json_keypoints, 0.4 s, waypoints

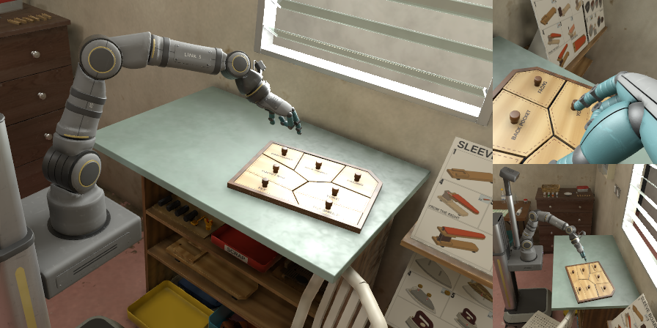R 507 -295 1027, 45 -1 -89, 1 -100 2, 48, tips 13 -2 105, 13 80 106, 5 37 62. Base. Camera -485 -850 1588, 71 48 -52, 59 -80 8
{"arm": {"points": [453.3, -293.9, 1134.7, 507.0, -261.3, 1026.9, 507.5, -329.5, 1028.1], "thumb": [12.7, -2.2, 104.8], "index": [12.6, 80.3, 105.7], "middle": [5.4, 37.0, 62.0]}, "base": [0.0, 0.0, 0.000]}

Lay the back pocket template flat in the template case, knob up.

{"done": true}
